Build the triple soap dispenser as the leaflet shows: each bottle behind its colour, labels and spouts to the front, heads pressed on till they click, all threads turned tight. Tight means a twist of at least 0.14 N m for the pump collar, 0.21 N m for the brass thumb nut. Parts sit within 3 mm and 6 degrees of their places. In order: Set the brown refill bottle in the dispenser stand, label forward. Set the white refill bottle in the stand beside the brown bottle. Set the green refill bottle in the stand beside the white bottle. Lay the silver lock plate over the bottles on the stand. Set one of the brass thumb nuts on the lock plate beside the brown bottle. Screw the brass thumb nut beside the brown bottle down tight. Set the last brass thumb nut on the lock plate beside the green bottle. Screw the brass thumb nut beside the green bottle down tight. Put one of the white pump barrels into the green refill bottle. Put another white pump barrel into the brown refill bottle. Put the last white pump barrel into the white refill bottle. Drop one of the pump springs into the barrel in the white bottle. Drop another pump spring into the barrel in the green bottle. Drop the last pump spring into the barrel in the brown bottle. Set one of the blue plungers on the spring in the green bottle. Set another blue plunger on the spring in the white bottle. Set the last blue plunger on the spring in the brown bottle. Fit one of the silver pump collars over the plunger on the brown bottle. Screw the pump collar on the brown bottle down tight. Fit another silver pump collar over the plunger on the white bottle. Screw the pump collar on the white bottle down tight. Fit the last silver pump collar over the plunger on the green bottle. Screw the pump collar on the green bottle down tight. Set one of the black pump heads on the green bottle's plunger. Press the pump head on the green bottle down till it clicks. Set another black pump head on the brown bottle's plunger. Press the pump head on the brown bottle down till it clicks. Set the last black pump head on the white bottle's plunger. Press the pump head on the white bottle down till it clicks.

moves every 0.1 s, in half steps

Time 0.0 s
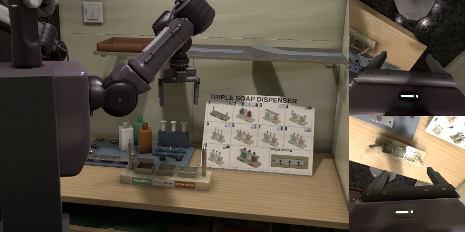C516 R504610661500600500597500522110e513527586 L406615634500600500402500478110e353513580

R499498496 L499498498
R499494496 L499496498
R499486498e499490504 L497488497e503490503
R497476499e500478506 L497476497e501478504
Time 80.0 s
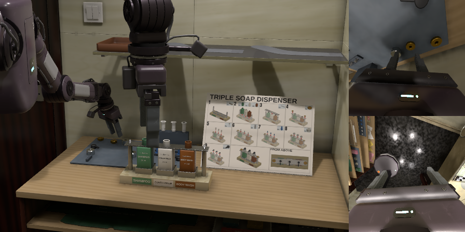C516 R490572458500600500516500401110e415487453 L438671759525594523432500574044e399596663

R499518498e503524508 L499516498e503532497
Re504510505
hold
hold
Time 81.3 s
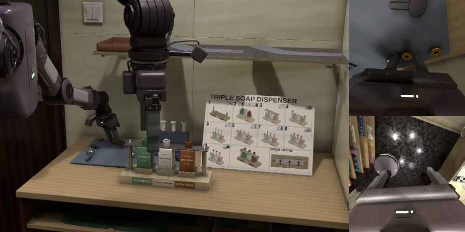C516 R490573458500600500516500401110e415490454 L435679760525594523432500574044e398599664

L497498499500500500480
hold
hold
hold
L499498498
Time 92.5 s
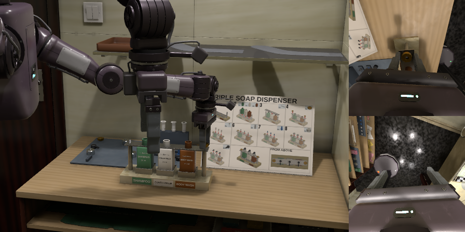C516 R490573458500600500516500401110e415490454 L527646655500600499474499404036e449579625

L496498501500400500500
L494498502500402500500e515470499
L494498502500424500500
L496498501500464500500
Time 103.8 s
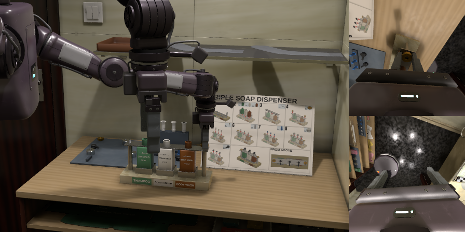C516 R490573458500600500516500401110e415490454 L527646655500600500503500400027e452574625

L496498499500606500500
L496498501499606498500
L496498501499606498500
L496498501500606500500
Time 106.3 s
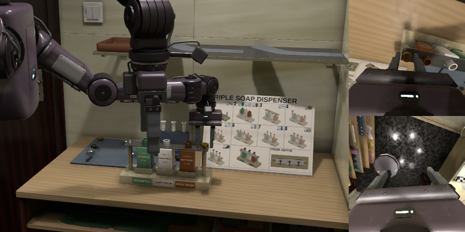C516 R490573458500600500516500401110e415490454 L527646655500600500400500496036e443588628

L496498501500396500500
L496498501500394500500
L496498499500396500500
L496498499500396500500e521464492
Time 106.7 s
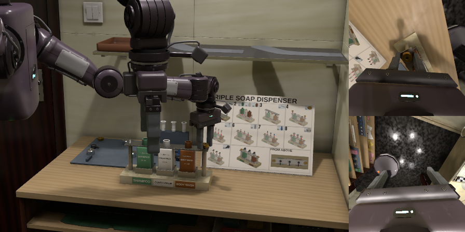C516 R490573458500600500516500401110e415490454 L527646654500600500435500424036e448581626

L494498502500396500500
L494498502500396500500
L496496499500396500500
L496496501500402500500
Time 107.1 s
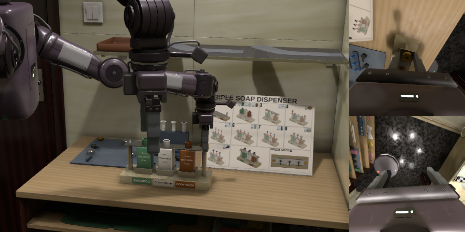C516 R490573458500600500516500401110e415490453 L527646654500600499510499401036e452574625

L496498501500440500500
L496498499500480500500
hold
L494498502500502500487
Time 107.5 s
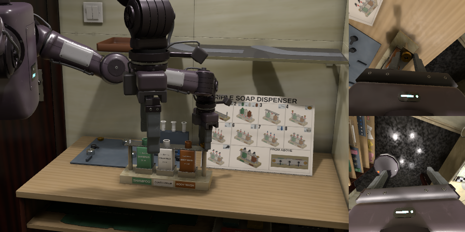C516 R490573458500600500516500401110e415490453 L527646654500600499537499407036e453571625

L494498502
hold
hold
L496498499500500500500
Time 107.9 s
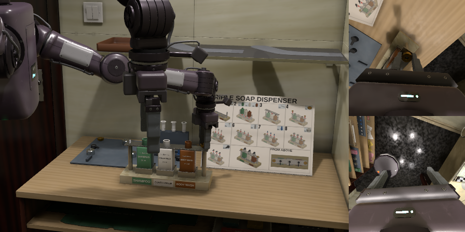C516 R490573458500600500516500401110e415490453 L527646655500600499536500407027e453571625

hold
L496498499500508500500
L496498499500546500500e495512498
L496498499500586500500
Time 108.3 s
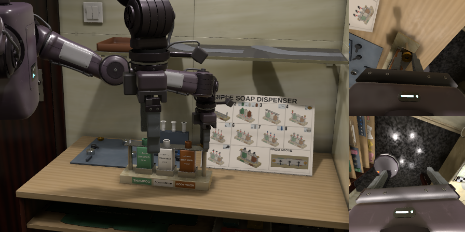C516 R490573458500600500516500401110e415490453 L527646655499600500513500401027e453573625

L496498499500602500500
L496498499499606498500
L496498501499608498500
L496498501500606500500e480532509
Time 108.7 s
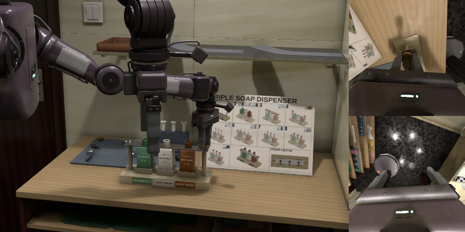C516 R490573458500600500516500401110e415490454 L527646655499600500436500423027e449579626

L496498501500604500500
L496498501500606500500
L496498501500606500500
L496498501500604500500
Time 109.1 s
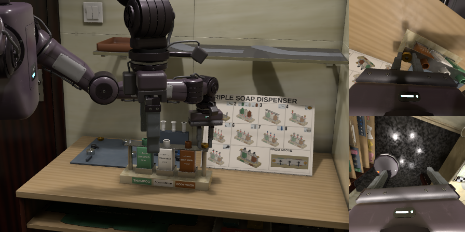C516 R490573458500600500516500401110e415490454 L527646655500600501400500494027e444587628

L496498501500604500500
L496498501500606500500
L496498501500606500500
L496498501500596500500
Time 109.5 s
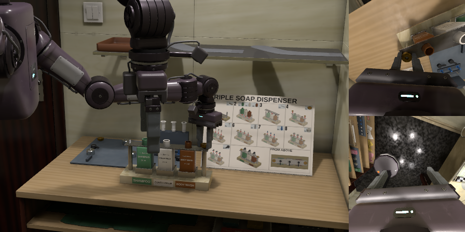C516 R490573458500600500516500401110e415490453 L527646655500600501427500568027e440591630

L496498501500558500500
L498498501500520500500
hold
hold
L498498501500498500510
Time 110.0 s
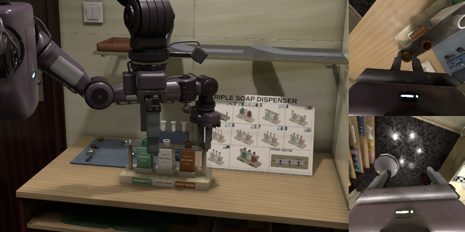C516 R490573458500600500516500401110e415490453 L527646655500600501440500580027e439592631

hold
hold
hold
hold
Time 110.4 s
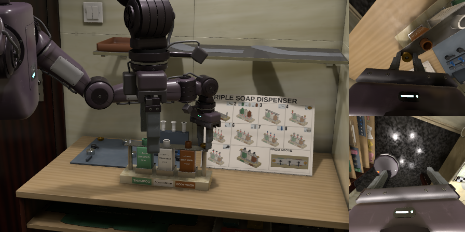C516 R490573458500600500516500401110e415490454 L527646655500600501439500579037e439592631

hold
L494498502500476500500
L494498502500432500500
L496498501500404500500
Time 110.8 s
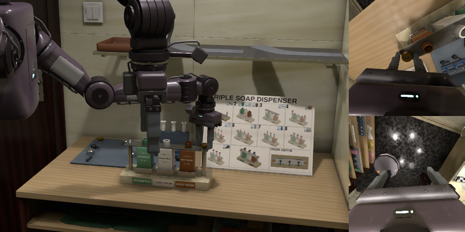C516 R490573458500600500516500401110e415490453 L527646655500600501422500562037e440591630

L496500501500396500500
L496500501500394500500
L496498501500396500500
L496498501500396500500
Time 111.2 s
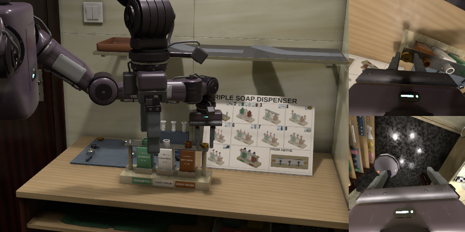C516 R490573458500600500516500401110e415490453 L527646655500600500401500486037e444587628

L496498501500394500500
L496498501500396500500
L496498499500396500500
L496498499500396500500
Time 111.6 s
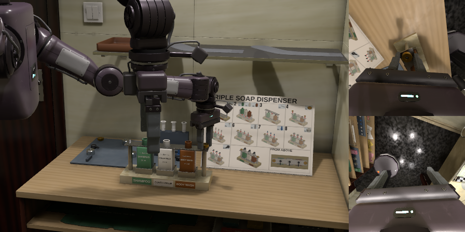C516 R490573458500600500516500401110e415490453 L527646655500600500443499418037e449579626

L496496499500396500500e518466498
L496496501500396500500
L494498502500396500500
L494498502500420500500
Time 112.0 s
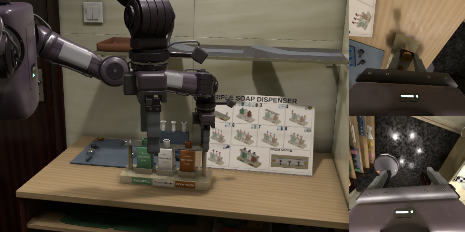C516 R490573458500600500516500401110e415490453 L527646654500600499520499402037e453573625

L496498501500462500500
hold
hold
L494498500500502500487
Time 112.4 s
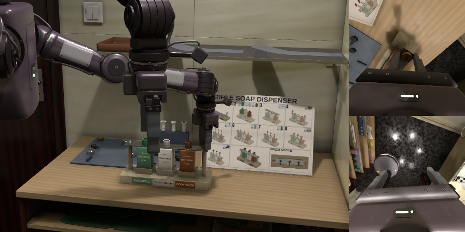C516 R490573458500600500516500401110e415490453 L527646654500600499537499407037e453571625

hold
hold
hold
L494498502
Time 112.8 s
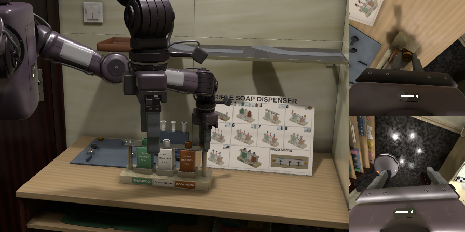C516 R490573458500600500516500401110e415490453 L527646655500600499536499407027e453571625

L496498499500500500500
L496498499500524500500
L496498499500568500496
L496498499500598500500e490524502
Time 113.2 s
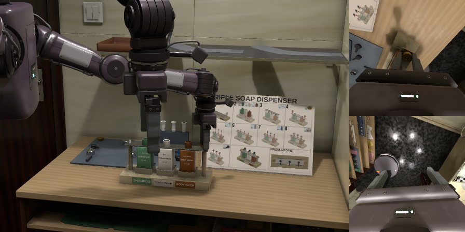C516 R490573458500600500516500401110e415490453 L527646655499600500513500401027e453573625

L496498499500606500500
L496498501499606498500
L496498501499606498500
L496498501500606500500
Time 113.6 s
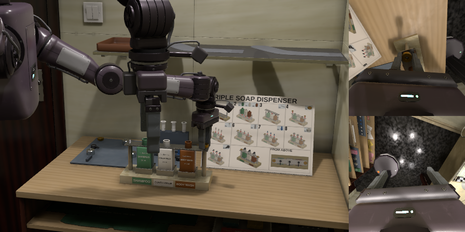C516 R490573458500600500516500401110e415490454 L527646655500600500436500423027e449580626

L496498501500606500500
L496498501500606500500
L496498501500604500500
L496498501500604500500
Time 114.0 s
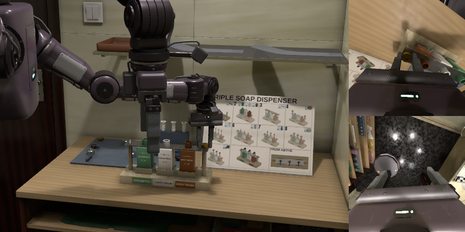C516 R490573458500600500516500401110e415490454 L527646655500600501400500494027e444587628

L496498501500606500500
L496498501500604500500
L496498501500604500500
L496498501500582500500
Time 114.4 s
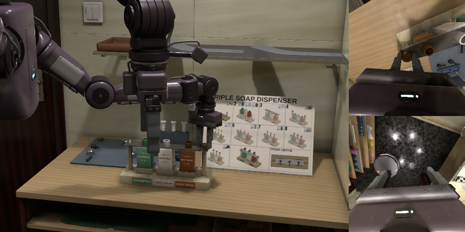C516 R490573458500600500516500401110e415490454 L527646655500600501427500569027e440592630

L496498501500538500500
hold
hold
L498498501500498500510
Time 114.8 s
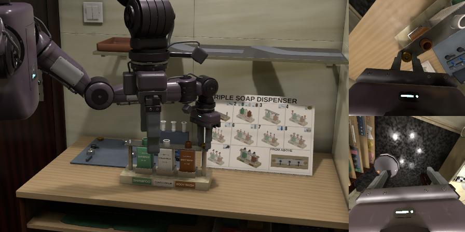C516 R490573458500600500516500401110e415490454 L527646655500600501440499580027e439592630

L498498501500498500509
hold
hold
hold
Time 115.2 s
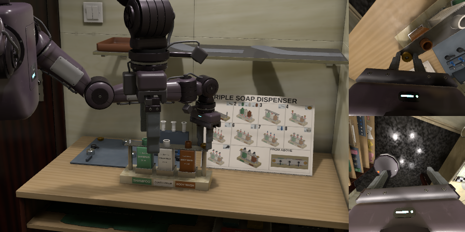C516 R490573458500600500516500401110e415490454 L527646655500600501439500580036e440592630

hold
L494500502500492500500
L494498502500456500500
L496498501500416500500
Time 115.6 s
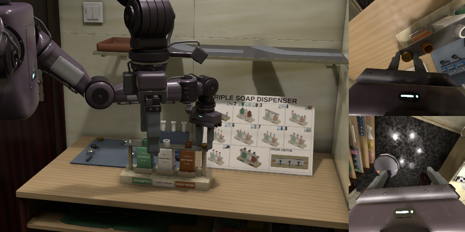C516 R490573458500600500516500401110e415490454 L527646655500600501422499563036e440592630

L498498501500398500500
L496498501500394500500
L496498501500394500500
L496498501500396500500
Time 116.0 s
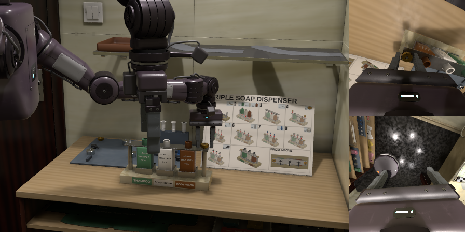C516 R490573458500600500516500401110e415490454 L527646655499600500401499486036e444587628

L496498501500396500500e522470490
L496498501500394500500
L496498499500394500500
L496498499500396500500
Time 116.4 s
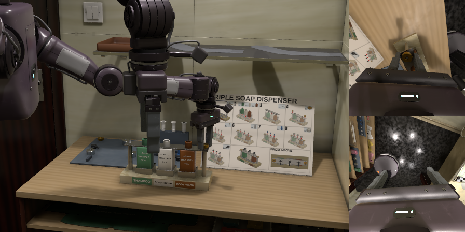C516 R490573458500600500516500401110e415490454 L527646655499600500443499418036e449580626

L496498501500396500500
L496498499500396500500
L494498500500396500500
L494496502502402499500
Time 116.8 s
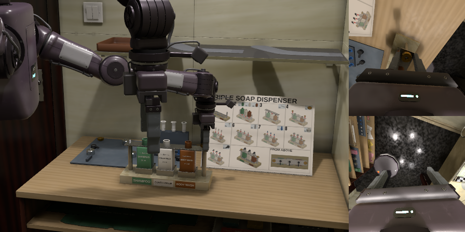C516 R490573458500600500516500401110e415490454 L527647654500600499510499401036e453573625

L496496501502440499500
L496498499500482500500
hold
L494498502500500500487
hold
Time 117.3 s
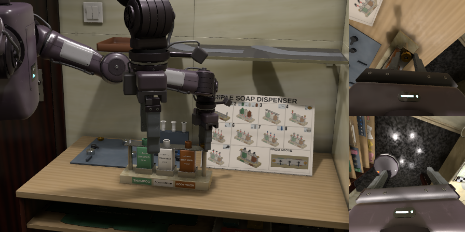C516 R490573458500600500516500401110e415490454 L527646654500600500537500407036e453571625

hold
hold
L496498499500508500500
L496498499500546500500
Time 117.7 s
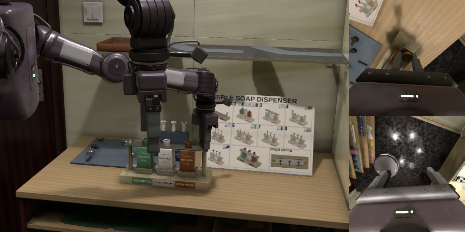C516 R490573458500600500516500401110e415490454 L527646655500600500535500406027e453571625

L496498499500586500500e490522502
L496498499500604500500
L496498499500606500500
L496498501498606501500
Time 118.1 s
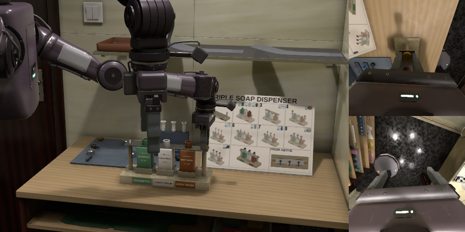C516 R490573458500600500516500401110e415490453 L527647655499600500463500407027e450577625

L496498501498606501500
L496498501499606498500
L496498501499606498500
L496498501500604500500
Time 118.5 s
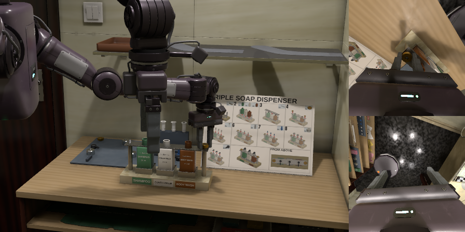C516 R490573458500600500516500401110e415490453 L527647655500600500407500464027e446584627

L496498501500604500500
L496498501500604500500
L496498501500604500500
L496498501500606500500
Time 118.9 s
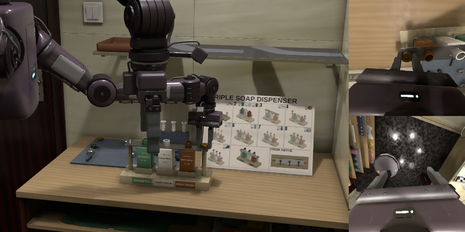C516 R490573458500600500516500401110e415490453 L527647655500600501410500543027e441590629

L496498501500598500500
L496498501500558500500
L496498501500520500500
hold
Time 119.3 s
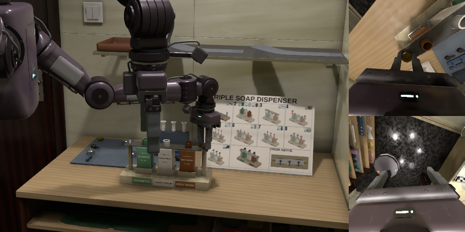C516 R490573458500600500516500401110e415490453 L527647655500600501440499580027e439592630

hold
L498498501500498500510
hold
hold
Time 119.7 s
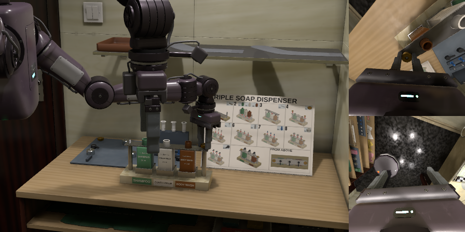C516 R490573458500600500516500401110e415490453 L527647655500600501440499580027e440592630

hold
hold
hold
L494498502500492500500
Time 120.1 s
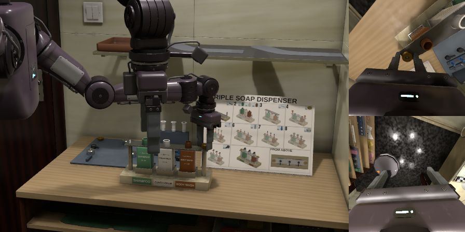C516 R490573458500600500516500401110e415490453 L527646655500600501439499579037e440591630

L494498502500454500500
L496500501500416500500
L498498501500398500500
L498498501500394500500
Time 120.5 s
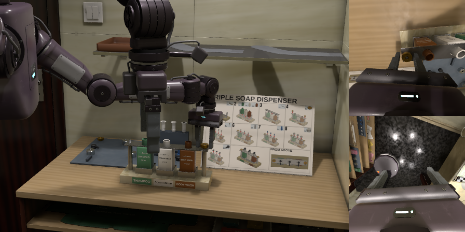C516 R490573458500600500516500401110e415490453 L527646655499600500404499526037e442589629

L496498501500396500500
L496498501500396500500
L496498501500394500500
L496498499500394500500e522468490
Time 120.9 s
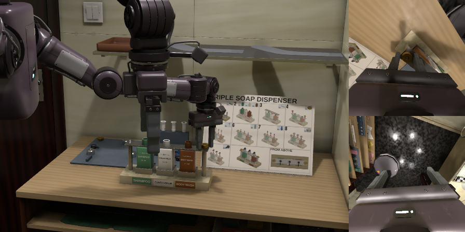C516 R490573458500600500516500401110e415490453 L527647655499600500415499447037e447583627

L496498499502396499500
L494498502502396499500
L496496501500396500500
L496498499500396500500
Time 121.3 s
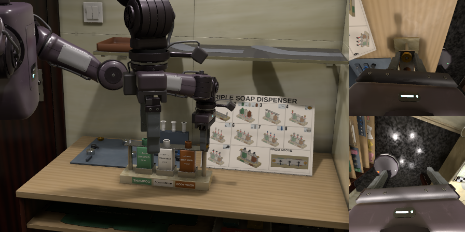C516 R490573458500600500516500401110e415490454 L527647655500600500480500402037e451576625

L494498502500396500500
L494496502500402500500
L496496501500440500500
L496498499500480500500
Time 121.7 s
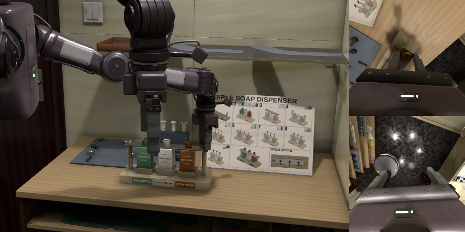C516 R490573458500600500516500401110e415490453 L527647654500600499536500407037e454570625

hold
L494498502500502500487
L494498502
hold
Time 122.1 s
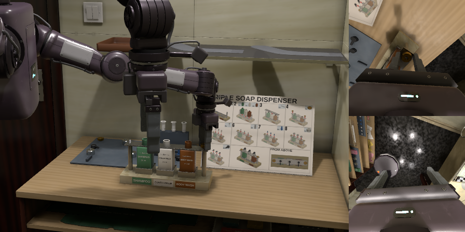C516 R490573458500600500516500401110e415490453 L527647655499600500536500407029e454570625

hold
hold
hold
L496498499499506498496
L496498499499544498500
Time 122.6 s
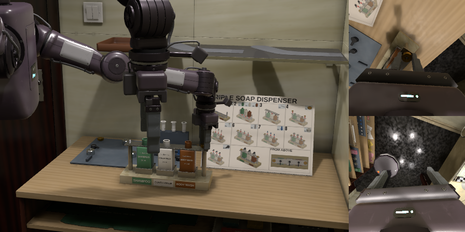C516 R490573458500600500516500401110e415490454 L527647655500600500534500406027e453571625

L496498499500586500500e491520499
L496498499500604500500
L494498500500606500500
L494498502500606500500
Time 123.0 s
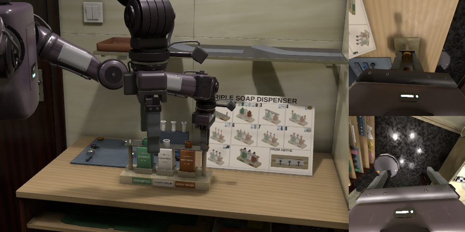C516 R490573458500600500516500401110e415490453 L527647655499600500463500407027e451576625

L494498502500606500500
L496498501499606498500
L496498501497604499500
L496498501500604500500
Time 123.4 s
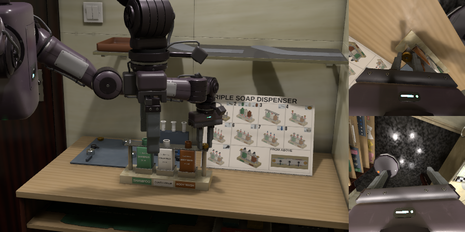C516 R490573458500600500516500401110e415490453 L527647654500600500407500464027e446584627

L496498501500604500500
L496498501500606500500
L496498501500606500500
L497498503500604500500
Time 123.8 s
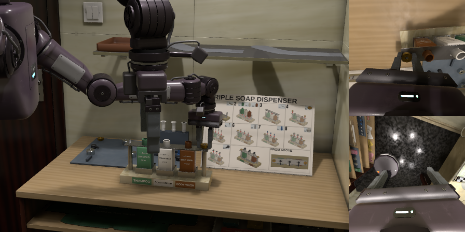C516 R490573458500600500516500401110e415490453 L527647654500600500410500544027e442590629

L497498503500596500500
L499498503500560500500
hold
L498498501
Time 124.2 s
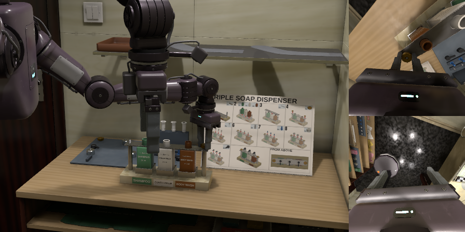C516 R490573458500600500516500401110e415490453 L527647654500600500440499580027e440591630

hold
L498498501500498500510
L498498501500498500509
hold
hold
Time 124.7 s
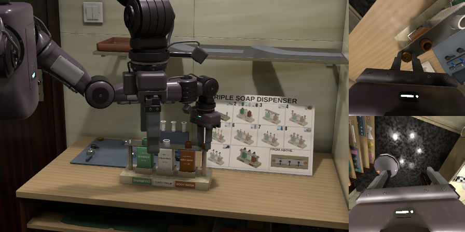C516 R490573458500600500516500401110e415490453 L527647654500600500440499580032e440591630

hold
hold
L496498501500492500500
L494498502499454498500
